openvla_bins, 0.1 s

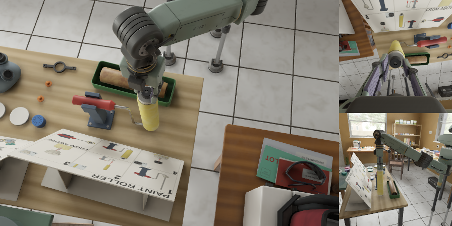R -57 -56 789, -1 34 94, -94 -33 11, 36. Base. Camera 1790, 1 -34 -94

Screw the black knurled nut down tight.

128 128 128 128 115 90 76 128 128 128
